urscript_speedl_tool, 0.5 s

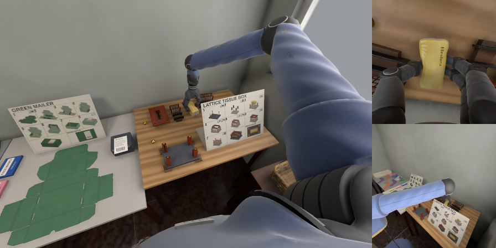R 44 718 810, 0 100 0, -91 0 -43, 38, tips 0 -30 176, 15 30 178, -15 30 177. Base. Head -19 48. Camera 1587, 0 75 67, 100 0 0

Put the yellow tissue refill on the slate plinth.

speedl(in_tool([0.000, -0.001, -0.024, 0.00, 0.00, 0.00]), a=5)
rq_move(218)
set_thumb([0.000, -0.003, 0.003])
set_index([0.000, 0.001, 0.002])
set_middle([0.000, 0.003, 0.002])
set_base([0.000, 0.000, 0.000])
set_head([0.00, 0.00])
